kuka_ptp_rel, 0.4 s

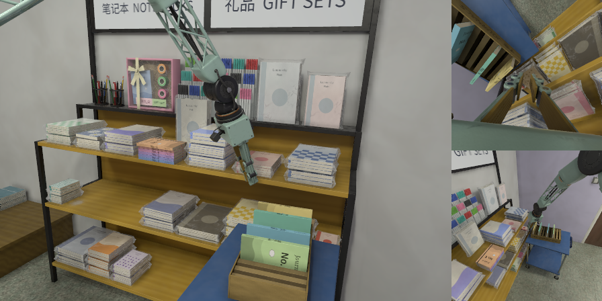R joints -14 49 95 1 13 10, 974 230 215, 39 10 -92, -6 99 8, 21. Torso joints 153. Base. Camera 542 -753 590, 31 91 -26, 95 -31 4

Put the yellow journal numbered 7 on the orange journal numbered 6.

PTP_REL {A1 3.63, A2 7.60, A3 -20.65, A4 0.31, A5 26.60, A6 16.78}
